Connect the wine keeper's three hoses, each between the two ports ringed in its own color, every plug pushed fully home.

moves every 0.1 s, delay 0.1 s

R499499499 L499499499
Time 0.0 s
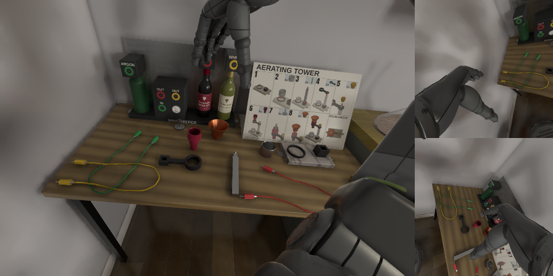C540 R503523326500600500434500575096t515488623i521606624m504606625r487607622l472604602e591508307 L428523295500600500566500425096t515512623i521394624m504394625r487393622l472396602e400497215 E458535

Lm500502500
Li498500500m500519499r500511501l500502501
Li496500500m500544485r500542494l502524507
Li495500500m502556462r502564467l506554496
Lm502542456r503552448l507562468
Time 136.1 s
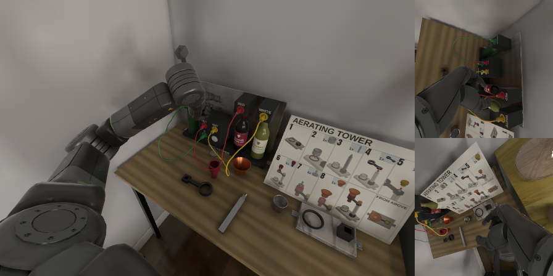C540 R613576282422542546559572536018t515524625i515570625m506543574r490541566l478539560e621556174 L502569382574538556564435459017t515476624i515430625m506456574r490460566l479461559e420576336 E534540

hold
hold
hold
hold
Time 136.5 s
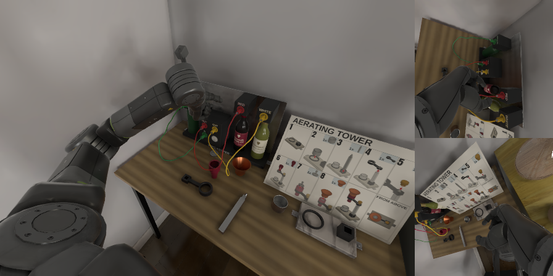C540 R613576282422542546559572536018t515524625i515570625m506543574r490541566l478539560e622556174 L502569382574538556564435459017t515476624i515430625m506456574r490460566l479461559e420576336 E534540

done
